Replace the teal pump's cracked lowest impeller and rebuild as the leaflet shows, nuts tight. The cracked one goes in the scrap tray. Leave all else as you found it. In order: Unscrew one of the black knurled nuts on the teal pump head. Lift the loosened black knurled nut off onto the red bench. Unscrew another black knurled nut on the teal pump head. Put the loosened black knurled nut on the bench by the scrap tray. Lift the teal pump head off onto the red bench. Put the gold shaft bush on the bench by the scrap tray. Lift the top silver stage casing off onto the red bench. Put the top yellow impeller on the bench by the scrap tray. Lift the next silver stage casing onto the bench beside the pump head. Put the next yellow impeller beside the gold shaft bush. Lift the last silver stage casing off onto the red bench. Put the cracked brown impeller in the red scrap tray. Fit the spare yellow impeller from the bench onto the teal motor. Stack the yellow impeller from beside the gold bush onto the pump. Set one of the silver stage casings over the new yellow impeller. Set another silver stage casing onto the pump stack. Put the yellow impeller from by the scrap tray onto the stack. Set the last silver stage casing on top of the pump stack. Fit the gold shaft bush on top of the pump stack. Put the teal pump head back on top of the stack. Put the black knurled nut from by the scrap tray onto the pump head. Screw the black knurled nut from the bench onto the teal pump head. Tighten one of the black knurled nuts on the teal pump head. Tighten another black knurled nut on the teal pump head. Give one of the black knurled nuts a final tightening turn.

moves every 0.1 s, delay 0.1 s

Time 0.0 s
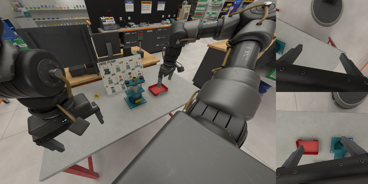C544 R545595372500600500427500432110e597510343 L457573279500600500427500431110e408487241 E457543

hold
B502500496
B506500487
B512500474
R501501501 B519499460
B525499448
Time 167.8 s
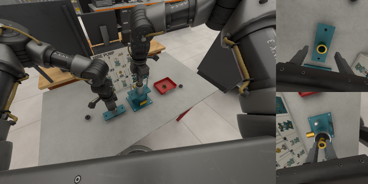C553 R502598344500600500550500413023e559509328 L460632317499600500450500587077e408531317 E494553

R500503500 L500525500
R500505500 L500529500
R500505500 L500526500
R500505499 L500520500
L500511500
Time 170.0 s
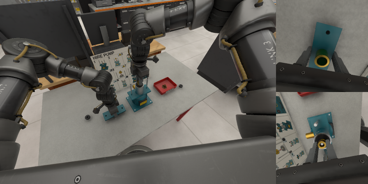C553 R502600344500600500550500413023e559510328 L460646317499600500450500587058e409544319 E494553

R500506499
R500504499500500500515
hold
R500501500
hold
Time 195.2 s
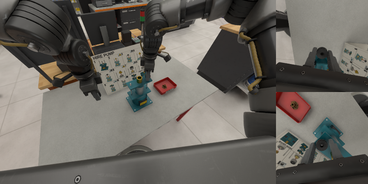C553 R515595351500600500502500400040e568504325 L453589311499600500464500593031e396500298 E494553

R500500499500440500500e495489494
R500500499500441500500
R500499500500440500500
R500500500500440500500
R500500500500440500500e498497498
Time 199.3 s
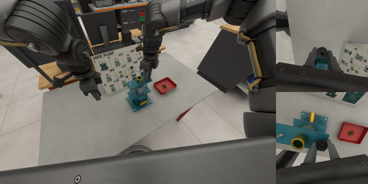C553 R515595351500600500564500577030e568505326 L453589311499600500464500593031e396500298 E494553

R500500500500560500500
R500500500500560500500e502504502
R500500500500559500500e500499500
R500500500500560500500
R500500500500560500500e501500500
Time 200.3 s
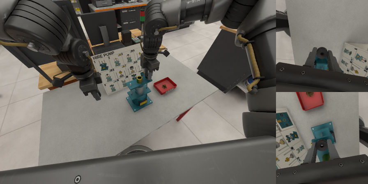C553 R515595351500600500535500406030e570507327 L453588311499600500464500593031e396499298 E494553

R500500500500559500500
R500500500500560500500e499500500
R500500500500560500500e499498499
R500500500500558500500
R500500500500550500500
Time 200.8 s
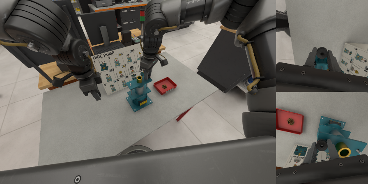C553 R515595351500600500437500422030e570508327 L453588311499600500464500593031e396500298 E494553

R500500500500540500500e501505502
R500500500500523500500
hold
hold
hold
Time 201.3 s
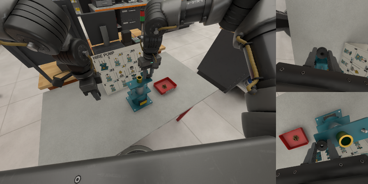C553 R515595351500600500409500459030e570509328 L453588311499600500464500593031e396499298 E494553

R500500500500500500514
R500500500500500500510
hold
hold
R500500499500492500500
R500500499500479500500
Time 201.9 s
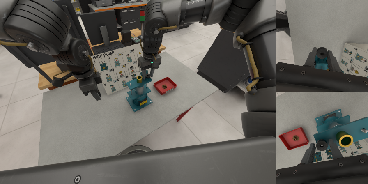C553 R515595351500600500409500459040e570509328 L453588311499600500464500593031e396499298 E494553

R500500500500464500500
R500500500500452500500e496490496
R500500500500443500500
R500499499500441500500
R500500499500440500500
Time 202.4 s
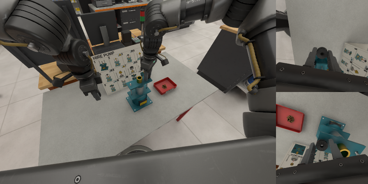C553 R515596351500600500461500408040e569506327 L453589311499600500464500593031e396500298 E494553

R500499500501440500500e495488494
R500500500501441500500
R500499500500440500500
R500500500500440500500e494489493
R500500500500441500500
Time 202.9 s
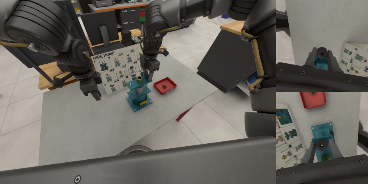C553 R515596351500600500560500420040e567502324 L453589311499600500464500593031e396500299 E494553

R501500499500441500500
R500499500500440500500e498495497
R501499500501440500500
R500500500500441500500e501501501
R500500500500440500500
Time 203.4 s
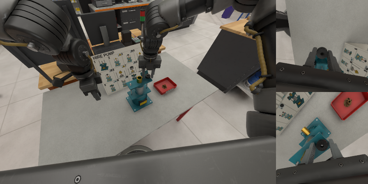C553 R515595351500600500599500512040e565497322 L453588311499600500464500593031e396499298 E494553

R500500500500440500500e500501500
R500499500500441500500e500499499
R500500500500441500500e501501501
R500500500500440500500e500501501
R500500500500441500500e500501500
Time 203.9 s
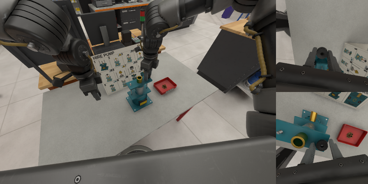C553 R515596351500600500540500592040e565498322 L453589311499600500464500593031e396500299 E494553

R500500500500440500500e501501500
R500500500500440500500
R500500499500440500500e500500500
R500500500500440500500
R500500500500446500500
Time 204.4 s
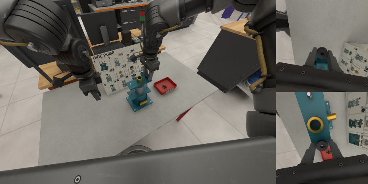C553 R515595351500600500441500581040e564497322 L453588311499600500464500593031e396499298 E494553

R500500500500455500500
R500499499500469500500
R500499500500485500500
hold
hold
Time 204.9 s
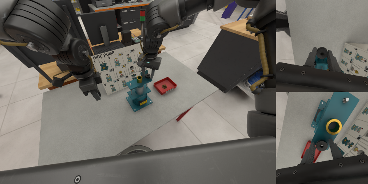C553 R515595351500600500407500536040e563495320 L453588311499600500464500593031e396499298 E494553

R501500500500500500479
hold
hold
hold
R500500499500508500500
R500500499500521500500
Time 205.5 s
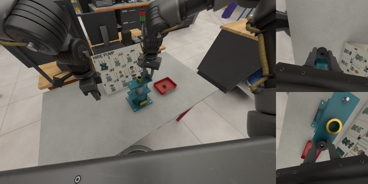C553 R515595351500600500407500536030e563495320 L453588311499600500464500593031e396499298 E494553

R500500499500536500500
R500500499500549500500
R500500499500557500500
R499500499500559500500
R499500500500559500500
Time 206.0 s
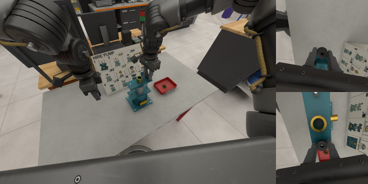C553 R515595351500600500448500585030e565499322 L453588311499600500464500593031e396499298 E494553

R499500500500560501500e505509506
R499500500500560501500
R499500500500560501500
R499500500500560500500
R499500500500560500500
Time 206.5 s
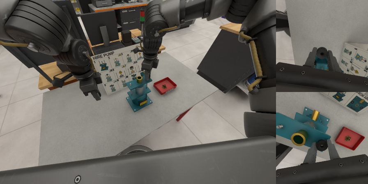C553 R515596351500600500547500588030e568504326 L453589311499600500464500593031e396500299 E494553

R499500500500560501500e504509504
R500500500500560501500
R500500500500559500500e501501500
R500500500500560500500
R500500500500560500500e501500500
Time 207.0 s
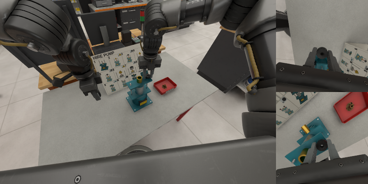C553 R515595351500600500600500504030e570508327 L453588311499600500464500593031e396499298 E494553

R500500500500560500500e500498499
R500500500500559500500
R500500500500560500500e500498499
R500500500500560500500
R500500500500560500500e500499500
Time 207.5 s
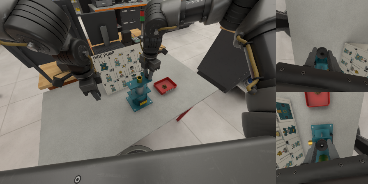C553 R515595351500600500554500416030e570508328 L453588311499600500464500593031e396499298 E494553

R500500500500560500500e500498499
R500500500500559500500
R500500500500560500500e500500500
R500500500500560500500e499499500
R500500500500554500500
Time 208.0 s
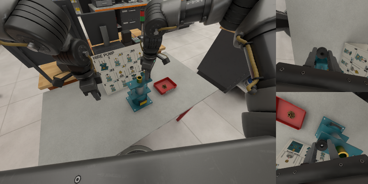C553 R515596351500600500454500411030e570508328 L453589311499600500464500593031e396499298 E494553

R500500500500546500500
R500500500500531500500
R500500500500515500500
hold
R500500499500501500500
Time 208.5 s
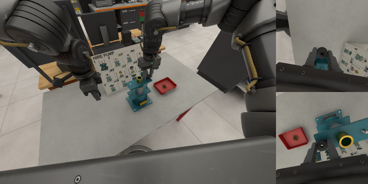C553 R515596351500600500409500459030e570511329 L453589311499600500464500593031e396500299 E494553

hold
hold
R500500499500500500515
R500500499500500500510
hold
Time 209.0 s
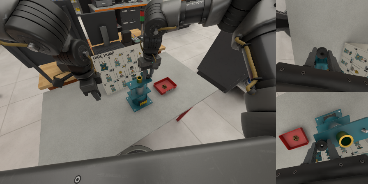C553 R515596351500600500408500460030e570511329 L453589311499600500464500593031e396500298 E494553

R500500500
R500500500500498500500
R500500500500487500500e498494497
R500500500500474500500
R500499500500460500500
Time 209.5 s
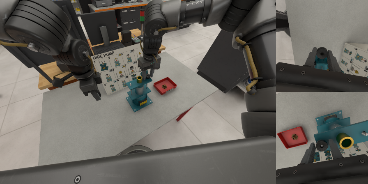C553 R515596351500600500414500450040e570510328 L453589311499600500464500593031e396499298 E494553

R500499500500451500500
R500500500500446500500
R500500500501445500500e496489495
R500500500501445500500
R500499500500445500500
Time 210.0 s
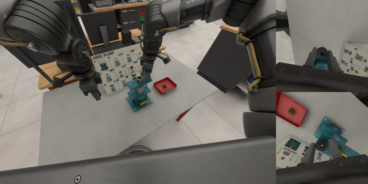C553 R515596351500600500483500401040e569506326 L453589311499600500464500593031e396500298 E494553

R500500499500446500500e495490494
R500500500500445500500
R500500500500446500500
R500499500500445500500
R500499500500445500500e494489494
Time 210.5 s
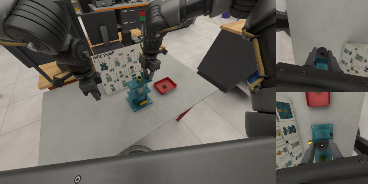C553 R515596351500600500571500429040e567501324 L453588311499600500464500593031e396499298 E494553

R500499500500445500500
R500500500500446500500e499497498
R500500499500447500500
R500500500500454500500e502501501
R500500500500464500500
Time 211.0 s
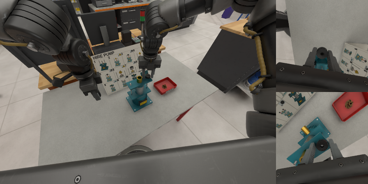C553 R515596351500600500599500516040e565498322 L453588311499600500464500593031e396499298 E494553

R500500500500479500500e503503502
hold
hold
R501500500500500500479
hold
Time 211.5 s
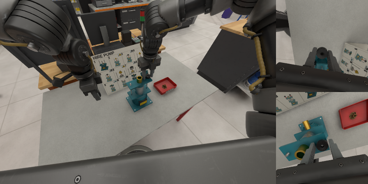C553 R515596351500600500591500540040e565499322 L453589311499600500464500593031e396499298 E494553

hold
hold
R500500500500502500500
R500500500500513500500
R500500500500526500500
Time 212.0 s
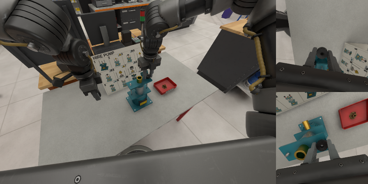C553 R515596351500600500592500539030e565499322 L453589311499600500464500593031e396499298 E494553

R500500500500540500500
R500500500500549500500
R500500500500553500500e505508505
R500500500500555500500
R500500500500555500500
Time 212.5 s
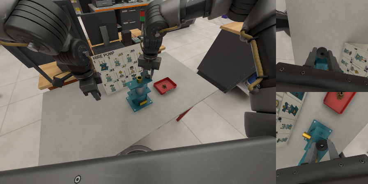C553 R515596351500600500593500464030e568503325 L453589311499600500464500593031e396500298 E494553

R500500500500555500500
R500500500500555500500e503507503
R500500500500555500500
R500500500500555500500
R500500500500555500500e501504502
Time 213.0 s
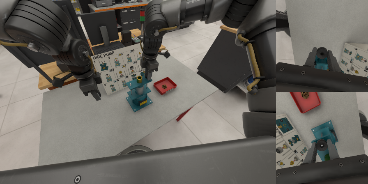C553 R515596351500600500523500403030e569507327 L453589311499600500464500593031e396500299 E494553

R500500500500555500500e499498499
R500500500500555500500
R500500500500555500500e499498499
R500500500500553500500
R500500500500545500500e500501501
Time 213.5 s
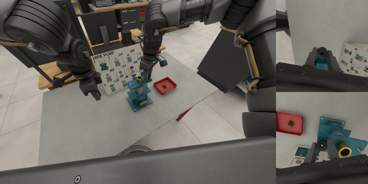C553 R515596351500600500434500425030e570508327 L453588311499600500464500593031e396500298 E494553

R500500500500536500500
R500500500500521500500
hold
R500500500500502500500
hold
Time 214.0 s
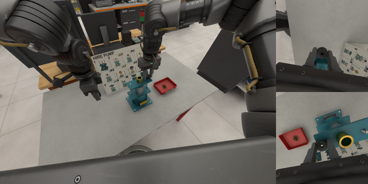C553 R515596351500600500409500459030e570509328 L453589311499600500464500593031e396500299 E494553

hold
R500500500500500500514
hold
hold
hold
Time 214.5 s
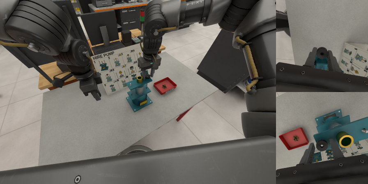C553 R515596351500600500408500460044e570509328 L453589311499600500464500593031e396500299 E494553

R500495499 L501496501500498500500
R500487499 L503489502500496500500
R504478502500492500500 L511483507500493500500
R511472505500477500500e506477487 L523481515500488500500
R522473510500461500500e511472483 L535484523500482500500
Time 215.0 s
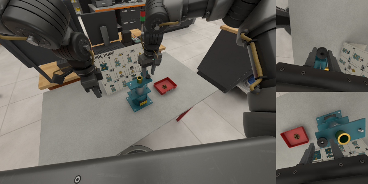C553 R516590351500600500412500453044e571507327 L456584313500600500457500590031e398498298 E494553

R532480515500449500500e516476484 L543490528500477500500
R537488518500441500500e518482487 L547496531501474500500
R537494518500439500500e517487489 L547501532501474500500e549503515
R535497517500438500500e515490490 L544505530501475500500e550501510
R535498516500438500500e513491491 L541510528501477499500e548504509
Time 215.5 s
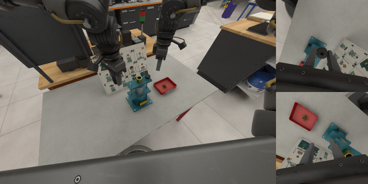C553 R532582359500600500485500401044e578496319 L477581328499600499424500566031e419496304 E494553

R535500516501438500500e511492492 L533515523501481499500
R536502517501439500500e509494493 L522521515501487499500
R535506518501442499500e511501498 L511523509500492500500
R531510516500451499500e514510504 L504518504500496500500
R523513511500463500500e516517508 L500511501
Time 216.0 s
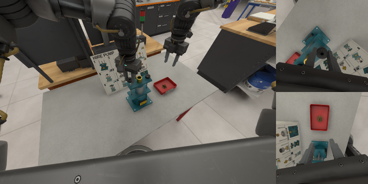C553 R550584368500600500578500437044e584493316 L490589336499600499410500544031e436501310 E494553

R514514505500476500500e513517508
R505510502501487500500e508512506 L500501499
R501504500e503506503
hold
R500500499500500500500
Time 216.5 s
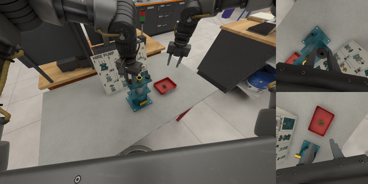C553 R555589370499600500593501464044e589500319 L490591336500600499410500544031e436503311 E494553

R500500500
hold
hold
L500500500500498500500
L500501500500496500500
